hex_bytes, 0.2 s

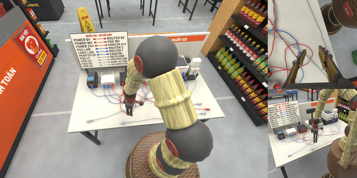R -23 855 396, 0 100 2, -23 1 -97, 50. Base. Camera 1734, 0 82 58, 100 0 0

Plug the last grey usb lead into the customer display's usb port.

720A3D82080B8145A39F6800800800
